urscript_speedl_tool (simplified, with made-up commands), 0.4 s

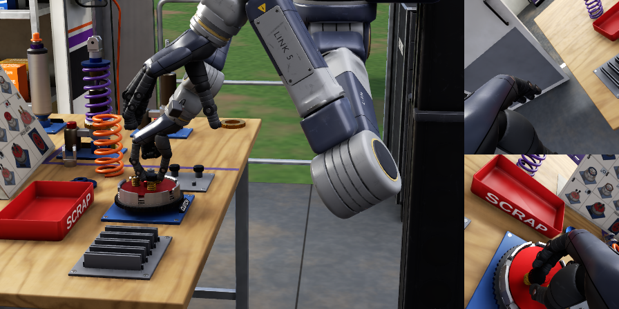R -175 515 1567, 0 100 0, -97 0 25, 18, tips 13 30 124, 24 64 125, 6 63 125, -10 40 64, -21 39 58. L -86 275 1089, 0 100 0, 99 0 -15, 96, tips 15 12 123, 21 -106 124, 4 -106 125, -13 -107 122, -28 -104 102. Base. Camera 603, 0 29 96, 100 1 0

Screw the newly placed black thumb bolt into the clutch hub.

right: speedl(in_tool([0.002, 0.002, 0.001, -0.01, 0.00, 2.08]), a=5)
right: rq_move(247)
right: set_thumb([0.001, 0.004, -0.001])
right: set_index([-0.001, -0.003, 0.000])
right: set_middle([0.000, 0.000, 0.000])
right: set_ring([0.000, 0.000, -0.006])
right: set_little([0.000, 0.003, -0.004])
left: speedl(in_tool([-0.001, 0.000, 0.000, 0.00, 0.00, 0.00]), a=5)
left: rq_move(0)
left: set_thumb([0.000, 0.000, 0.000])
left: set_index([0.000, 0.000, 0.000])
left: set_middle([0.000, 0.000, 0.000])
left: set_ring([0.000, 0.000, 0.000])
left: set_little([0.000, 0.000, 0.000])
set_base([0.000, 0.000, 0.000])
